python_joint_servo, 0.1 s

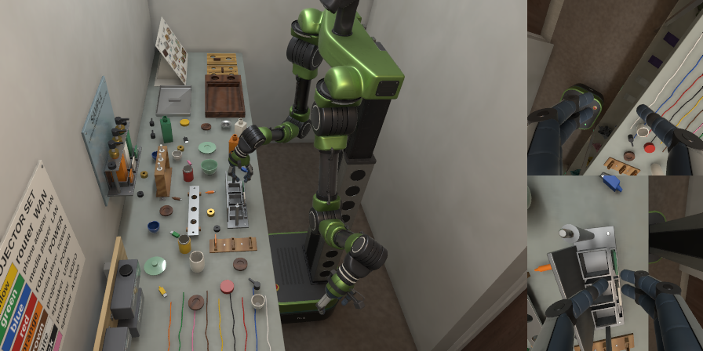R joints -44 -10 126 -23 -91 -140, 338 -16 104, -12 1 -99, -99 3 12, 17, tips 0 -18 146, 12 16 147, -12 16 147. L joints 94 14 118 40 -110 133, 119 659 219, 0 0 -100, 91 42 0, 59, tips 0 39 145, 12 -38 147, -12 -38 147. Torso joints 705. Base. Camera 465 1187 1288, -13 -71 -69, -99 12 7
right.servo_j([-0.761, -0.174, 2.191, -0.397, -1.587, -2.441])
right.gripper.move(0.017)
right.move_thumb(0.000, -0.018, 0.146)
right.move_index(0.012, 0.016, 0.147)
right.move_middle(-0.012, 0.016, 0.147)
left.servo_j([1.634, 0.246, 2.056, 0.691, -1.916, 2.315])
left.gripper.move(0.059)
left.move_thumb(0.000, 0.039, 0.145)
left.move_index(0.012, -0.038, 0.147)
left.move_middle(-0.012, -0.038, 0.147)
torso.move(0.705)
base.move(0.000, 0.000, 0.000)

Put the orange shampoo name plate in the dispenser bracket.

right.servo_j([-0.810, 0.018, 2.103, -0.419, -1.703, -2.445])
right.gripper.move(0.023)
right.move_thumb(0.000, -0.021, 0.145)
right.move_index(0.012, 0.020, 0.147)
right.move_middle(-0.012, 0.020, 0.147)
left.servo_j([1.633, 0.247, 2.055, 0.691, -1.915, 2.315])
